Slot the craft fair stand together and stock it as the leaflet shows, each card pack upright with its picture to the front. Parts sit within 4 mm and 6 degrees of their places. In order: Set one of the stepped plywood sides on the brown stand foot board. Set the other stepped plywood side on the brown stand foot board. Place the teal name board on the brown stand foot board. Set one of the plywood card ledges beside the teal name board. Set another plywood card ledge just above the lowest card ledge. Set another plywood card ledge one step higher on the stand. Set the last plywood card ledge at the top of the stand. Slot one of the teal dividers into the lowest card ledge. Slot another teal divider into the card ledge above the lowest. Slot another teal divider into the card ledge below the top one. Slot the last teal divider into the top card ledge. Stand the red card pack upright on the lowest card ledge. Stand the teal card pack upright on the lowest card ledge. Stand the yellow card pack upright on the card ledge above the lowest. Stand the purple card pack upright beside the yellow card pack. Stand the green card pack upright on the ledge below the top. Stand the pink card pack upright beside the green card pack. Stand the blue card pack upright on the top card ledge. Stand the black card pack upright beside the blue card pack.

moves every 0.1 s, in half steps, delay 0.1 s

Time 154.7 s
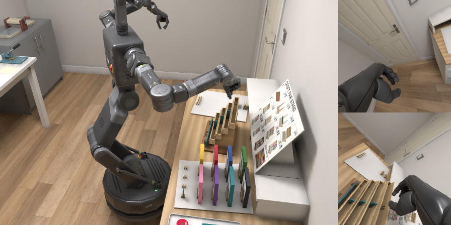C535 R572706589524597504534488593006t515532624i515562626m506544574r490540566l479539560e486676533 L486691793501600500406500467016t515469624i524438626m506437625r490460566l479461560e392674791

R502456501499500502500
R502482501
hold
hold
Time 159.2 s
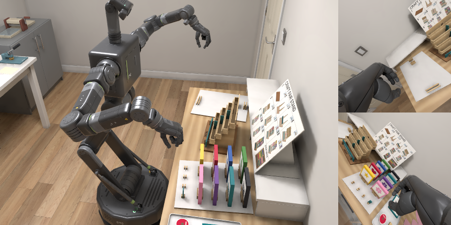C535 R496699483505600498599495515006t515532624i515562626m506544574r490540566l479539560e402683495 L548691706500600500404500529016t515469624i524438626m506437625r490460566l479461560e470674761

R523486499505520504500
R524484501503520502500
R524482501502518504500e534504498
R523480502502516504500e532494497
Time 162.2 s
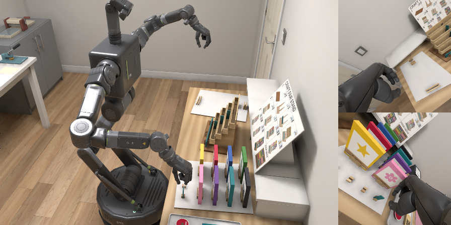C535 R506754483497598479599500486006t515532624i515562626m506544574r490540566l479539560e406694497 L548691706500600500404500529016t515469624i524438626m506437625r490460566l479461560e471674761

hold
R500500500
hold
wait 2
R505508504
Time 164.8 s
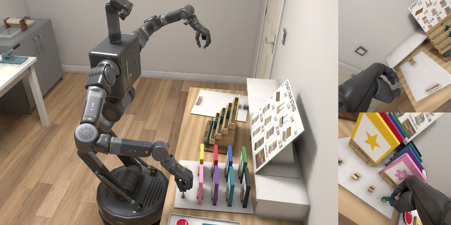C535 R507766485497598479599500488000t515538624i517552625m506544572r490540564l479539558e408702499 L548691706500600500404500529016t515469624i524438626m506437625r490460566l479461560e471674761

Rt501511496i502489496m500500497r500500497
Rm500500497r500500497l500500498
Rm500500497r500500497l500500498
hold
R500490500m500500497r500501497l500501498
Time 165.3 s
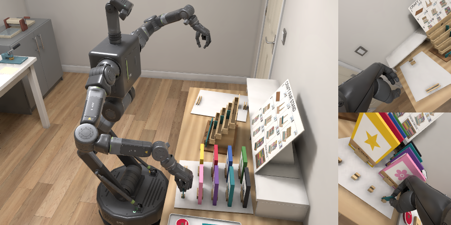C535 R507766485497598479599500488000t515539624i517553626m506544568r490540560l479540555e408702499 L548691706500600500404500529016t515469624i524438626m506437625r490460566l479461560e471674761

R500474500
R501452498m500500497l500501498
R501432498r499501498
R502414501
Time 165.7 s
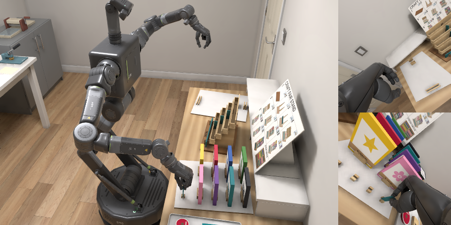C535 R507761485498598479599500488000t515539624i517553626m507544565r490541558l479541552e408699498 L548691706500600500404500529016t515469624i524438626m506437625r490460566l479461560e471674761

R502398504500498500500m500501498l500501499
R511398516500494500500t502510497r500502499
R525406533500486500500
R538426556503480500500
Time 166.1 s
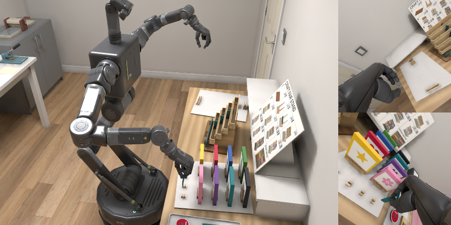C535 R508743486498598478599500490000t515539624i517553626m507545563r490542556l478542551e407692496 L548691706500600500404500529016t515469624i524438626m506437625r490460566l479461560e471674761

R550444570501474498500
R558458580501470498500
R565466590501466498500e574532510
R568470596501462498500
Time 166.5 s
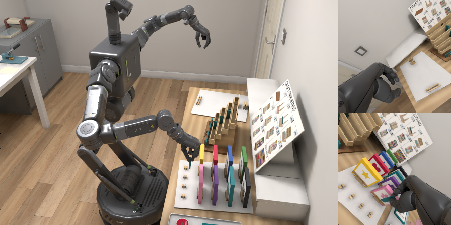C535 R517731499503598479600499506000t515539624i517552626m507545562r490543556l478542551e416696497 L548691706500600500404500529016t515469624i524438626m506437625r490460566l479461560e471674761

R571470600501462498500
R571470602501460498500
R571468602500460497500
R571470600500462497500
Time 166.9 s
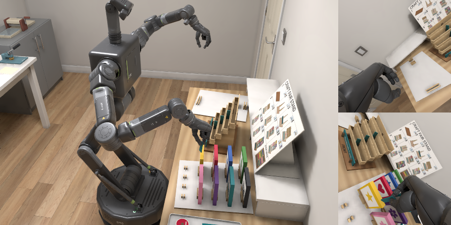C535 R531725519509598481595498532000t515539624i517552626m507545562r490543556l478542551e433702501 L548691706500600500404500529016t515469624i524438626m506437625r490460566l479461560e471674761

R572468601502462497500
R571468602502462497500
R569468601501460498500
R571468600501460498500
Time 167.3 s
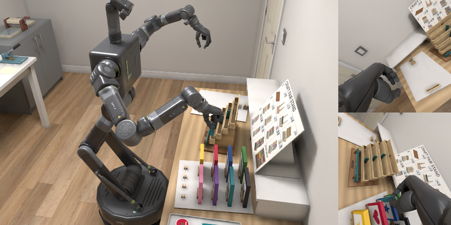C535 R545719540515598485583496556000t515539624i517552626m507545562r490543556l478542551e453703509 L548691707500600500404500529016t515469624i524438626m506437625r490460566l479461560e471674761

R571468600501462498500
R569468598502462497500
R569468598502462497500
R567470594502462497500
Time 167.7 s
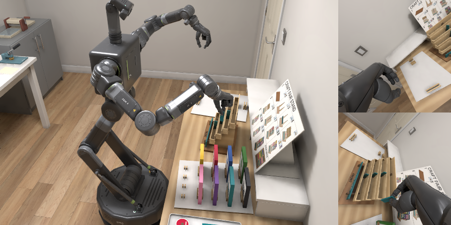C535 R560713560519598490565496576000t515539624i517552626m507545562r490543556l478542551e472699521 L549691707500600500404500529016t515469624i524438626m506437625r490460566l479461560e471674761

R563472589501466498500
R556480582501468498500
R553492579501470498500
R540512560502476497500
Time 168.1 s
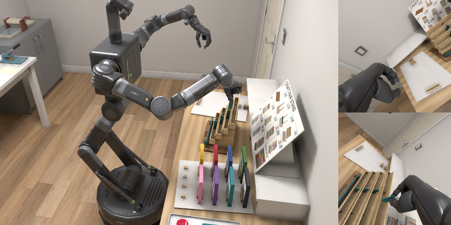C535 R573708579521598496544494590000t515539624i517552626m507545562r490543556l478542551e487691538 L549691707500600500404500529016t515469624i524438626m506437625r490460566l479461560e471674761

R521532533
R504536505
R496522495500500500500
hold
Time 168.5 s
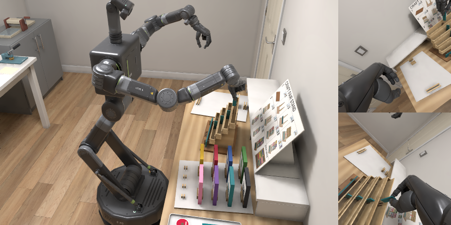C535 R579713588522598499534493594000t515539624i517552626m507545562r490543556l478542551e491689547 L549691707500600499404500529016t515469624i524438626m506437625r490460566l479461560e471674761

hold
hold
Rt503511497
hold
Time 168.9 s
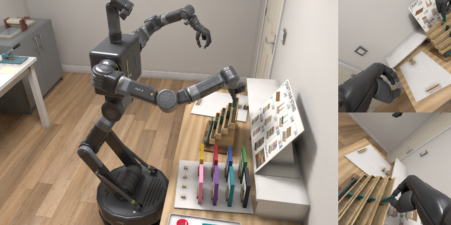C535 R578714587521598499534493594000t515539624i517552626m507545562r490543556l478542551e491690547 L549691707500600500404500529016t515469624i524438626m506437625r490460566l479461560e471674761

R495496496
R494494495
hold
hold
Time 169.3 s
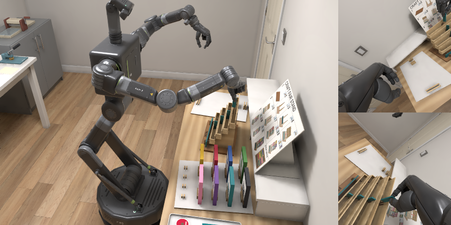C535 R578713587522598499534493594000t515539624i517553626m507545562r490543556l478542551e491690547 L549691707500600500404500529016t515469624i524438626m506437625r490460566l479461560e471674761

R497498500
hold
hold
R502506497502500497500
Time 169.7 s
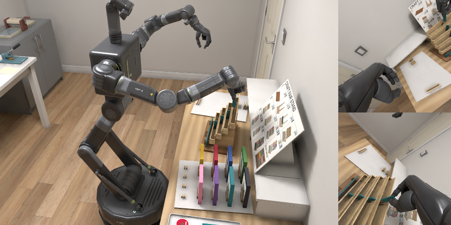C535 R578713587521598499534493594000t515539624i517553626m507545562r490543556l478542551e491690547 L549691707500600500404500529016t515469624i524438626m506437625r490460566l479461560e471674761

R508514493506500492500
R508516493506500492500
hold
hold
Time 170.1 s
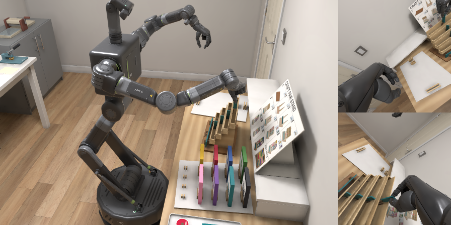C535 R580716587525597502534490594000t515539624i517553626m507545562r490543556l478542551e490692546 L549691707500600500404500529016t515469624i524438626m506437625r490460566l479461560e471674761

hold
hold
R497498498
R495500496
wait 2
